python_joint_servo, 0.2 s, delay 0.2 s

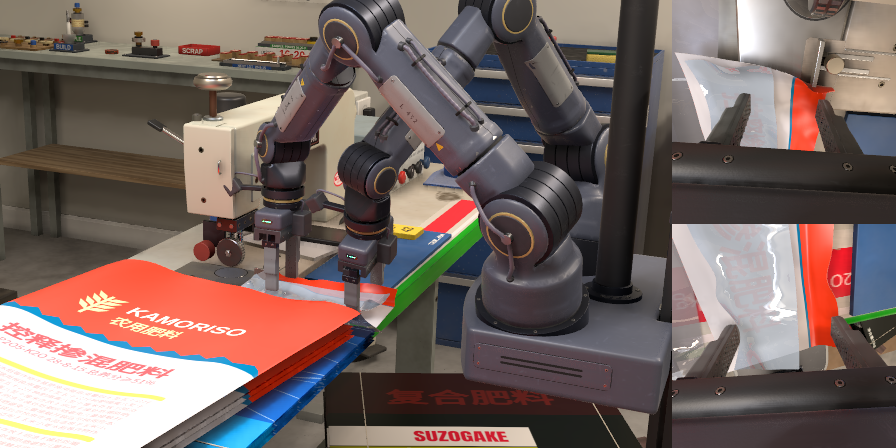R joints -67 61 -17 94 -13 54 64, 332 104 29, 10 -28 -96, -3 -96 28, 89. L joints -13 46 4 95 -31 50 39, 485 87 29, 0 1 -100, 0 -100 -1, 63. Torso joints 428. Base. Camera -225 1556 586, 37 -89 -28, -92 -39 2
right.servo_j([-1.169, 1.057, -0.295, 1.642, -0.220, 0.946, 1.125])
right.gripper.move(0.089)
left.servo_j([-0.229, 0.812, 0.075, 1.651, -0.539, 0.864, 0.675])
left.gripper.move(0.063)
torso.move(0.428)
base.move(0.000, 0.000, 0.000)

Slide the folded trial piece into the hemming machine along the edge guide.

right.servo_j([-1.156, 1.083, -0.283, 1.591, -0.209, 0.999, 1.111])
right.gripper.move(0.071)
left.servo_j([-0.268, 0.826, 0.049, 1.642, -0.562, 0.886, 0.710])
